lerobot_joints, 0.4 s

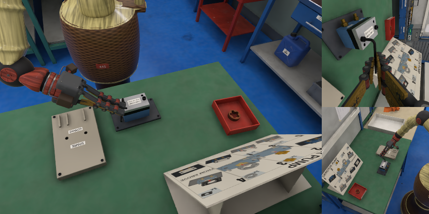R joints 15 20 46 86 70 68 -63, 584 102 120, 14 86 -49, 2 49 87, 5. Torso joints 263. Base. Camera 953 167 619, -59 11 -80, 10 99 5
{"j1.pos": 15.2, "j2.pos": 19.5, "j3.pos": 46.0, "j4.pos": 85.9, "j5.pos": 70.4, "j6.pos": 67.6, "j7.pos": -62.7, "grip.pos": 4, "t1.pos": 262.8, "forward.pos": 0.0, "left.pos": 0.0, "turn_left.pos": 0.0}

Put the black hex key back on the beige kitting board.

{"j1.pos": 14.6, "j2.pos": 19.8, "j3.pos": 44.8, "j4.pos": 85.0, "j5.pos": 67.7, "j6.pos": 69.0, "j7.pos": -61.8, "grip.pos": 0, "t1.pos": 262.9, "forward.pos": 0.0, "left.pos": -0.1, "turn_left.pos": 0.0}
